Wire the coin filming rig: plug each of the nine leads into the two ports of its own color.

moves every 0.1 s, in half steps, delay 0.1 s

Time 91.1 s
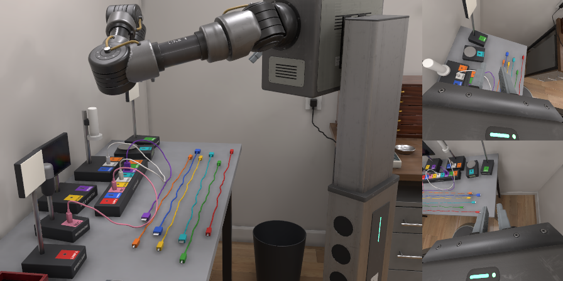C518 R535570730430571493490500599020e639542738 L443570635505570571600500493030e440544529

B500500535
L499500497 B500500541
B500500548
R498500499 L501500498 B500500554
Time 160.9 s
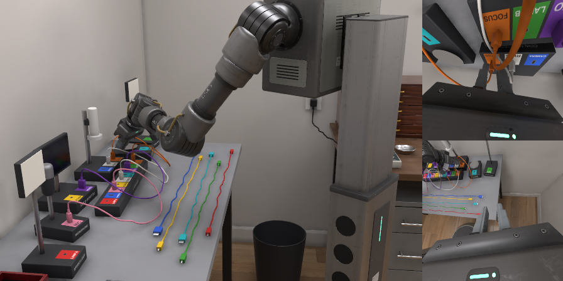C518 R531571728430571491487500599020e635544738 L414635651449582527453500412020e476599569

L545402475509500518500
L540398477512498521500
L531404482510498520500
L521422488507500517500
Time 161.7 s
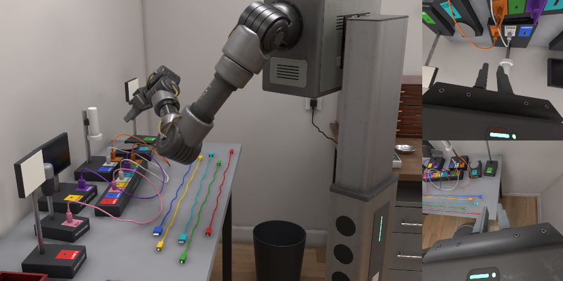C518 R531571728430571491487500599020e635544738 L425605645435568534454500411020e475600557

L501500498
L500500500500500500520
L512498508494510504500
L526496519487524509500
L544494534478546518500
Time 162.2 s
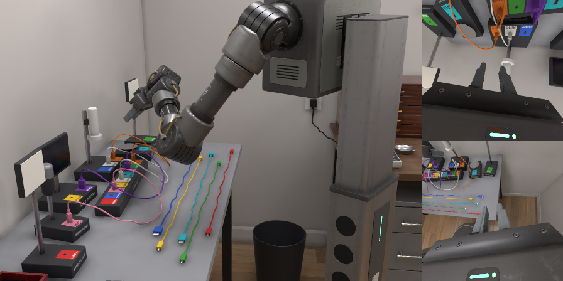C518 R531571728430571491487500599020e635544738 L426605646435568535450497413037e475600557

L556494545471564528500
L565492549465576536500
L564494548463580540500
L560494546463580545500
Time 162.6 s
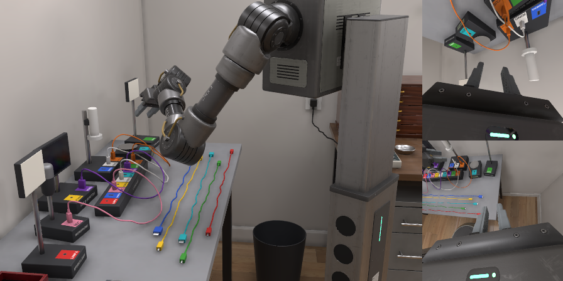C518 R531571728430571491487500599020e635544738 L437604654440564549422469446040e477601558

L557498543466578548500e453468491
L552498540467576551500e421442480
L551502538468576553500e420432482
L551502538469574556500
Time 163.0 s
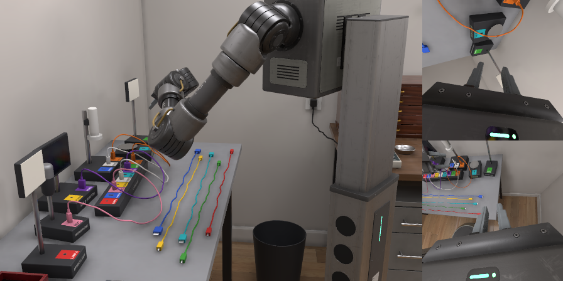C518 R531571728430571491487500599020e635544738 L450603664451558565428431508040e465592556

L552504536470574559500
L552504536471574561500
L550506535473572560500
L551510533474572563500
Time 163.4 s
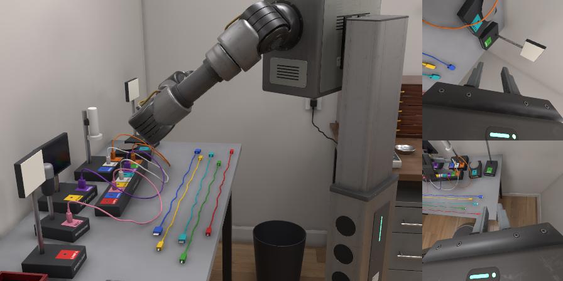C518 R531571728430571491487500599020e635544738 L460604671464555575476416549040e456582557

L549512532474572563500
L547520531476572564500
L544526532481570564500
L543536530482570565500
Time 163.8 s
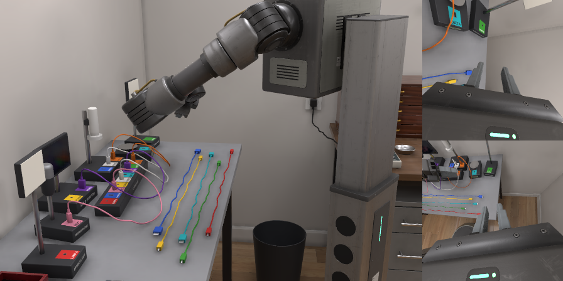C518 R531571728430571491487500599020e635544738 L469607677477555580532426560040e452577561

L537542529485570564500
L532550526487570565500
L528558525490572564500
L525564523492572563500
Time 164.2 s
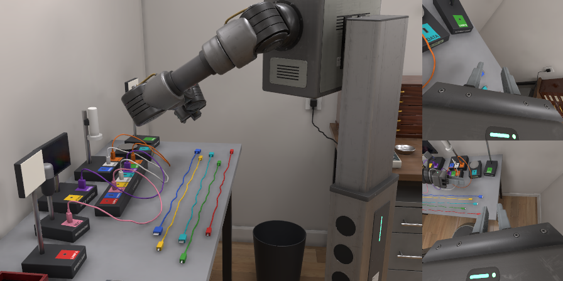C518 R531571728430571491487500599020e635544738 L476618683494556583587463532040e451573567

L523574522495572562500
L518580522500558551500
L515586520502540534500
L508576515500522518500
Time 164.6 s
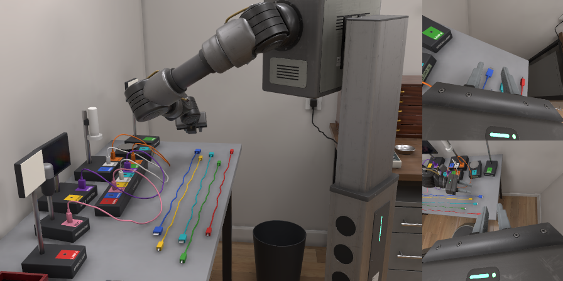C518 R531571728430571491487500599020e635544738 L480631687506557582600495496040e452572573

L504556511
L502532505
hold
hold
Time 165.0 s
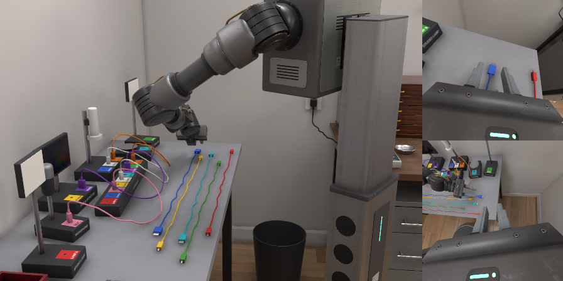C518 R531571728430571491487500599020e635544738 L481641689509558581599500489040e456577577

hold
L502508505500504500489
L505516513500510500500
L507526519502516501500
L508532521502518501500
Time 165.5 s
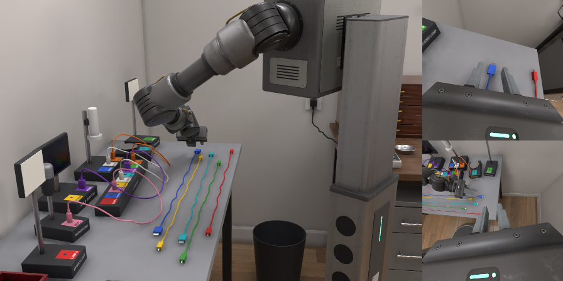C518 R531571728430571491487500599020e635544738 L481643690511558581599500487037e457577578

L505536518500512500500
L505532513500506500500
L504524506
L502516501
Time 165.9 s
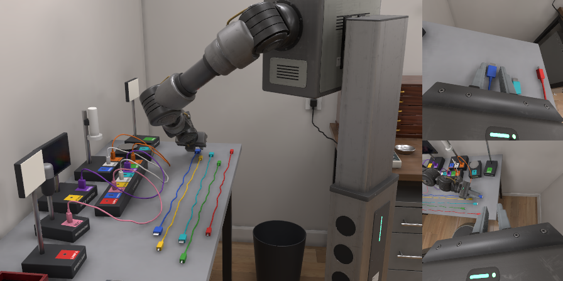C518 R531571728430571491487500599020e635544738 L482649694518557580598500478029e461579584

L500508500
hold
hold
L500500500500500500471
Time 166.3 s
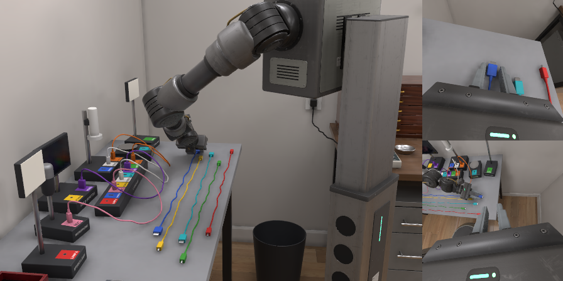C518 R531571728430571491487500599020e635544738 L483652694518557580598500478029e462580585

hold
hold
hold
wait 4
L500476500
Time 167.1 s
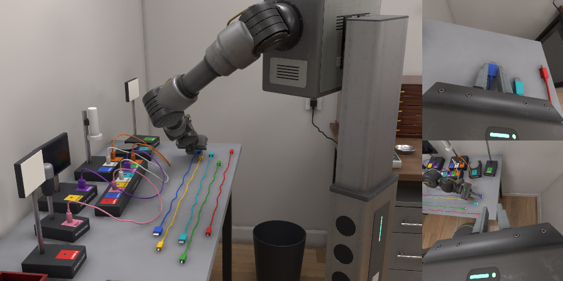C518 R531571728430571491487500599020e635544738 L483652694518557580598500478020e462580585

L498448499499498497500
L495410497501488483500
L489388490500478467500
L470384475501468452500e455466441
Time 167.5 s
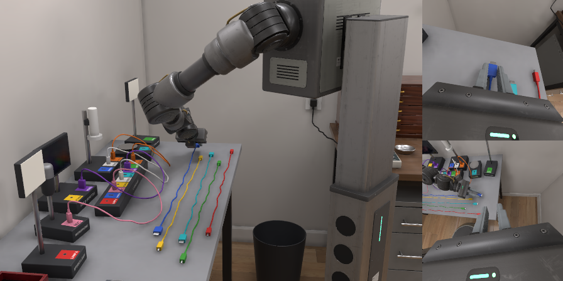C518 R531571728430571491487500599020e635544738 L482640694518556581598493483020e456575580

L449396458500462440500e458470425
L435416447501460434500
L429430444500462431500
L429444444497462432500
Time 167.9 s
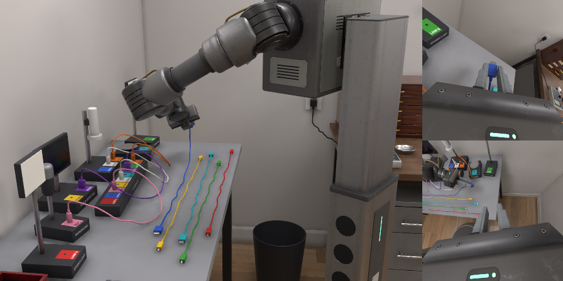C518 R531571728430571491487500599020e635544738 L472620686517549585589455508020e449570564

L431448445495462431500
L432454443493462430500
L432460443492464429500
L431466440487464430500
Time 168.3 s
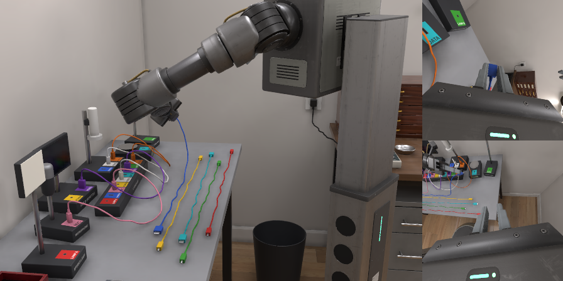C518 R531571728430571491487500599020e635544738 L460611676517544588559424527020e447568553

L431470440484464431500
L434478440482464431500
L433482437477462432500
L431488436474460434500
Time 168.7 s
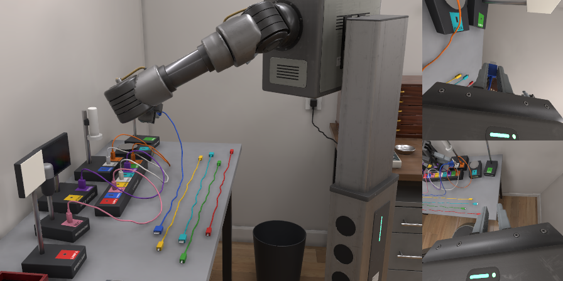C518 R531571728430571491487500599020e635544738 L446605664516545588509411544020e445564541

L430492433473458436500e490464466
L429500431470456437500e490462471
L430504429469456439500
L428512428466454442500
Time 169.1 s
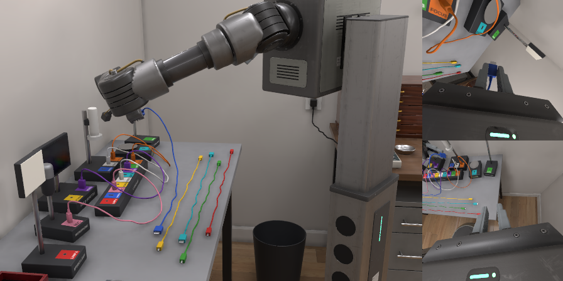C518 R531571728430571491487500599020e635544738 L430603649513556582451432554020e443556533

L426522427464450445500
L424538426462448449500
L425554429463446451500
L431580445463444456500
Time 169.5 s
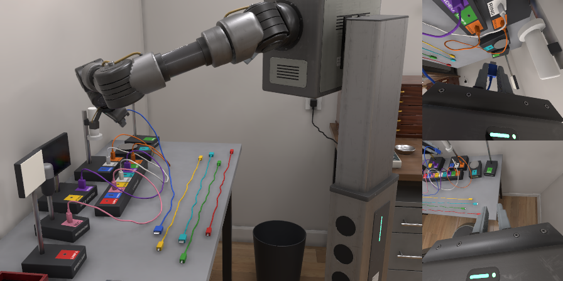C518 R531571728430571491487500599020e635544738 L417608636511568572418465545020e442553533

L444602464465446461500
L459612483474460472500
L475604497485476486500
L486580502493488497500
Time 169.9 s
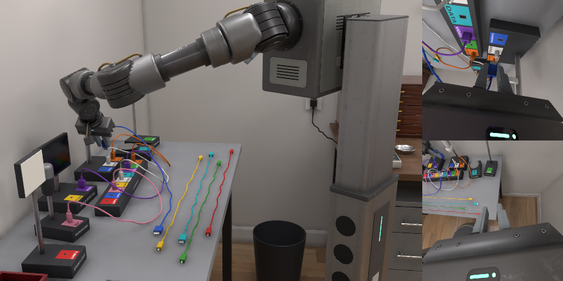C518 R531571728430571491487500599020e635544738 L405628627509581559401499516020e442557546

L493554501
L496524498499500502500
L500508500
hold
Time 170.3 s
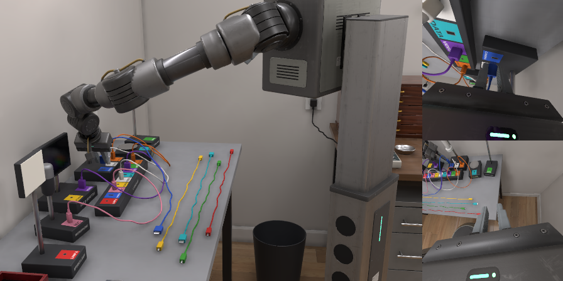C518 R531571728430571491487500599020e635544738 L403638627507582557401500513020e443560550

hold
hold
L500502500
L497506501
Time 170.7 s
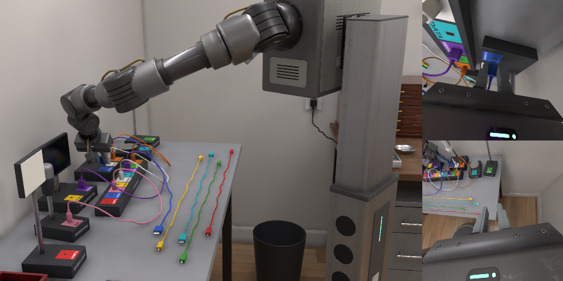C518 R531571728430571491487500599020e635544738 L403638628507582557401500513020e443560550

L496510503500502500500
L497510505
L498512504
L500512500
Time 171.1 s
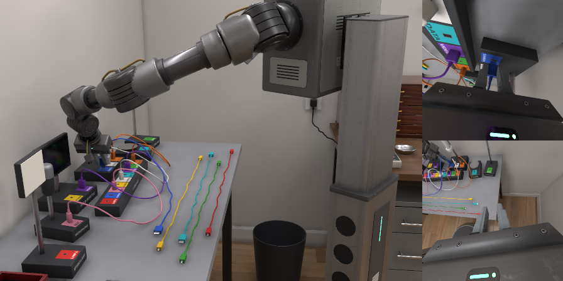C518 R531571728430571491487500599020e635544738 L403640628508582557401500514020e443560553

L501512498
L502512501
L500516500
L500520500
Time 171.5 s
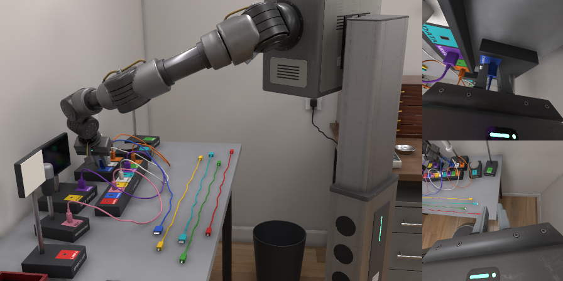C518 R531570728430571491487500599020e635544738 L403641628507582557401499514020e443561553

L500524500
L500526500
L500530500
L500534500
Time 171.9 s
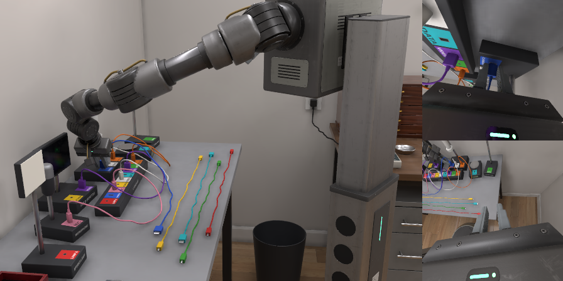C518 R532570728430571491487500599020e635544738 L403642628508581558401499514020e443561554

L500536500
L500536500
L500540500
L497506501496500500500
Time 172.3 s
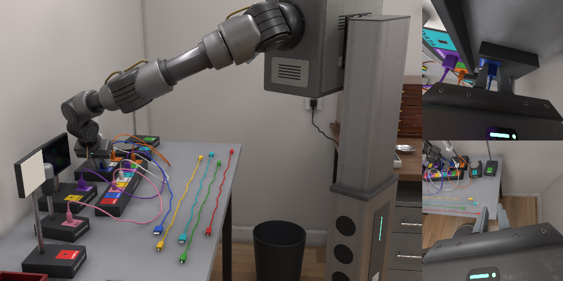C518 R532570728430571491487500599020e635544738 L403643628508580559401500514020e444562556

L497506501496500500500
hold
hold
hold
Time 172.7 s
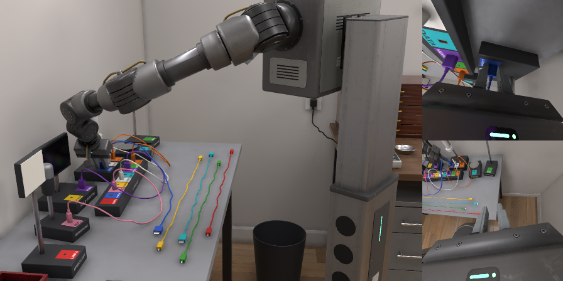C518 R531571728430571491487500599020e635544738 L403643628508581558401500514020e443562555

hold
L499502502500500500500
hold
hold
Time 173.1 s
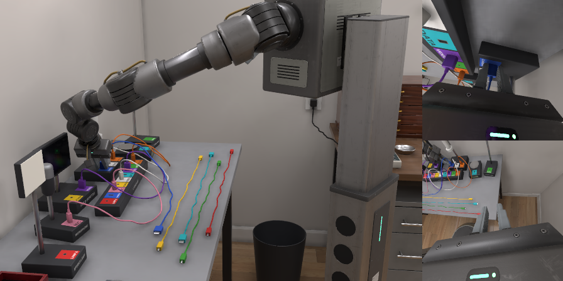C518 R531570728430571491487500599020e635544738 L403643628508581558401500514020e443562555

hold
L499502502500500500510
hold
hold
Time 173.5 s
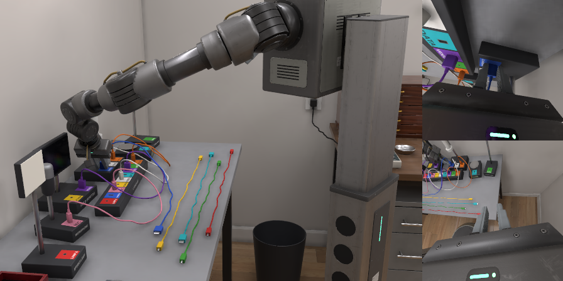C518 R531570728430571491487500599020e635544738 L403643628508581558401500514020e443562555

hold
L500494496
L501482485497498501500
L501464470
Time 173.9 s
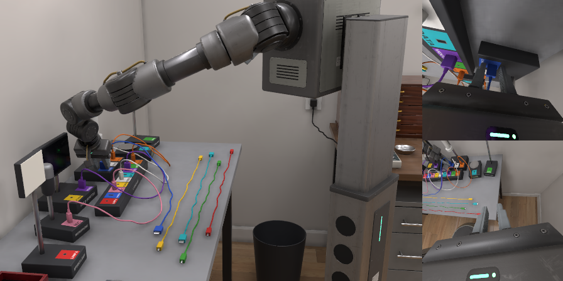C518 R531571728430571491487500599020e635544738 L403642628508581558401500514030e443561553

L505438452
L507416439504500497500
L511404439512502497500
L517400446521502497500
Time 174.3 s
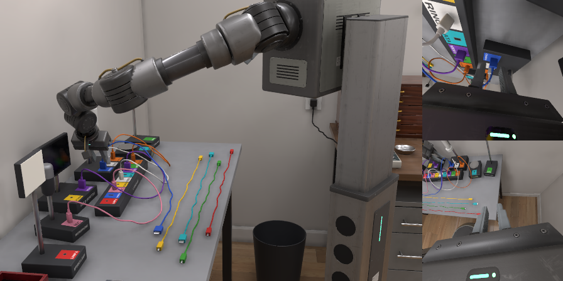C518 R531571728430571491487500599020e635544738 L403629618508581558401500513030e442556535

L526398455524500496500
L531406464524500496500
L528422474520502496500
L520448485512502497500
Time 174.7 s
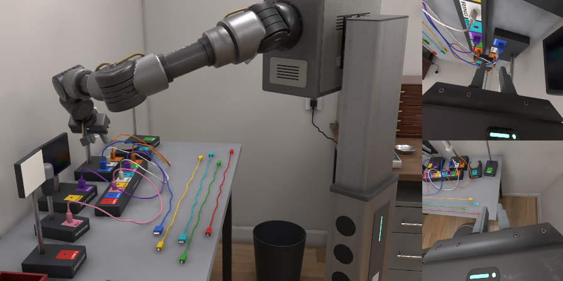C518 R531571728430571491487500599020e635544738 L408612610509572569401500513030e445551520

L509474495
L503492499
hold
hold
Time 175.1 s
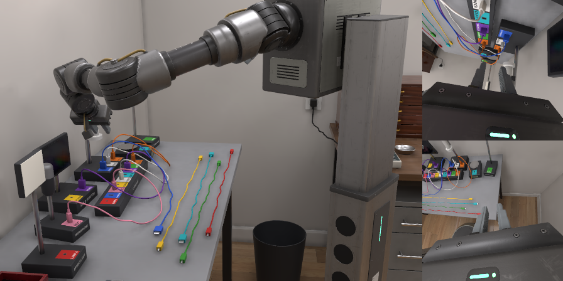C518 R531571728430571491487500599020e635544738 L410605608510568572401500514030e447549514

L506488505506510512500
L515474511509522527500
L523458517516538545500
L527450522522550561500
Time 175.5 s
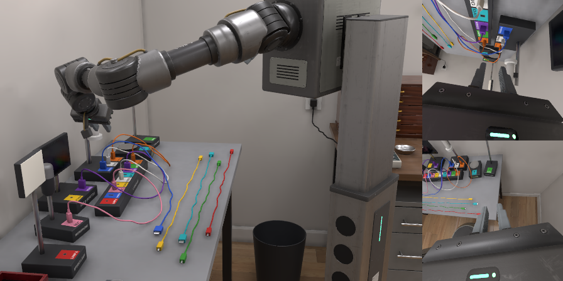C518 R531571728430571491487500599020e635544738 L412602610509566574403488523030e447548512

L529448523525556569500
L527452522523556573500
L525456521520554574500
L527458522518554577500
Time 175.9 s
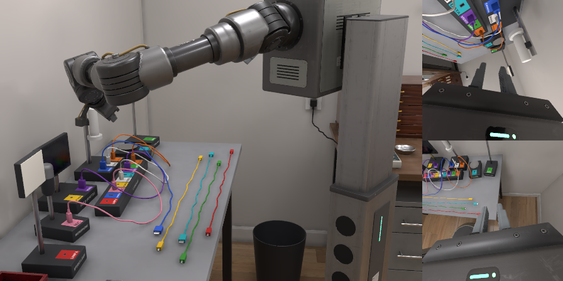C518 R531571728430571491487500599020e635544738 L417593614509560580429448547030e449545508

L528462520517552577500
L526462519513550579500
L526464519509550579500
L528466520506550580500
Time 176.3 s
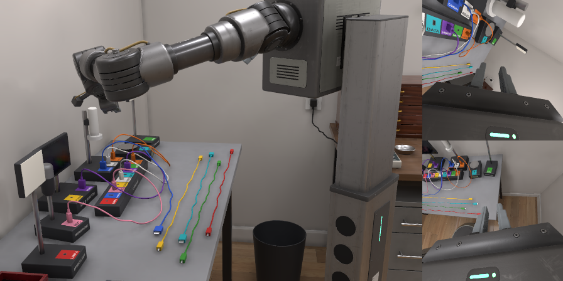C518 R531571728430571491487500599020e635544738 L423584618507555583494417555030e449542506

L528470520502552579500
L528472520501552578500e490484511
L530470521496552578500e487484518
L534472523494554577500e483484525
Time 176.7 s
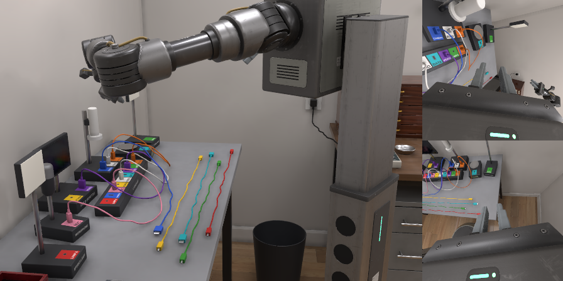C518 R531571728430571491487500599020e635544738 L428578622506558582556430545030e447539508

L537474524491556575500
L539476525489556574500
L538478527489552566500
L537482524489546555500
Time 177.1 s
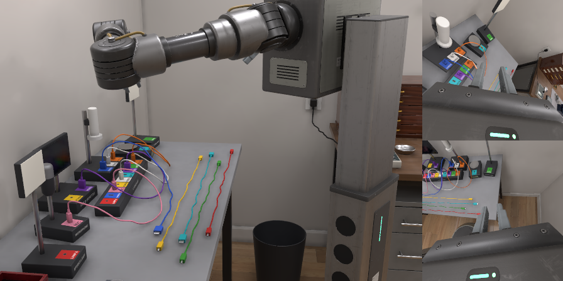C518 R531571728430571491487500599020e635544738 L436573627504565576595473518030e443536516

L532486522492536540500
L524490516493524528500
L512496508496512513500
L505498503
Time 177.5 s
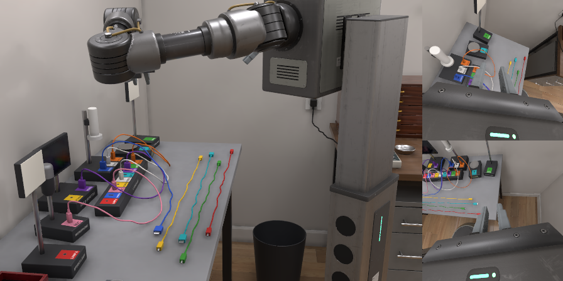C518 R531571728430571491487500599020e635544738 L442571631503570571600499497030e440535522

L501500498500502500500
hold
hold
hold
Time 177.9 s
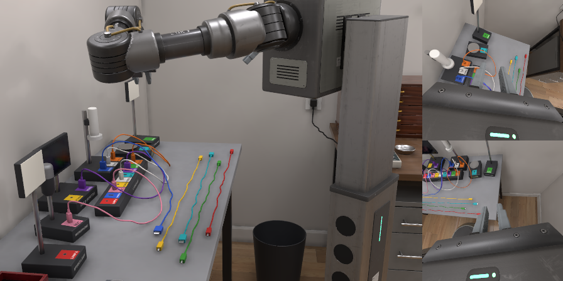C518 R531571728430571491487500599020e635544738 L442571631503570571600500495030e440535522

B500500502
B500500507
B500500516
B500500525
